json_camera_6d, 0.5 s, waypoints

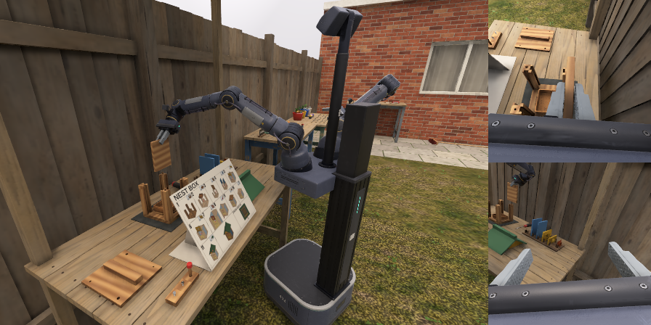R 565 -335 1572, -100 6 4, -1 -65 76, 110. L -412 -103 1120, -31 84 -45, -92 -14 38, 13. Base. Camera 641, 0 -94 -35
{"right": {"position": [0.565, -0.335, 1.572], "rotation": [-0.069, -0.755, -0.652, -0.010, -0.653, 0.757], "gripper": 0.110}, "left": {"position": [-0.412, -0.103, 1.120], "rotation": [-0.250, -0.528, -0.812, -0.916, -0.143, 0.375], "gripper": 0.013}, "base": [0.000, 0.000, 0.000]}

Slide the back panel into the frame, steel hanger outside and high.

{"right": {"position": [0.565, -0.335, 1.572], "rotation": [-0.068, -0.754, -0.653, -0.010, -0.654, 0.756], "gripper": 0.110}, "left": {"position": [-0.443, -0.061, 1.062], "rotation": [-0.250, -0.528, -0.811, -0.916, -0.144, 0.376], "gripper": 0.000}, "base": [0.000, 0.000, 0.000]}
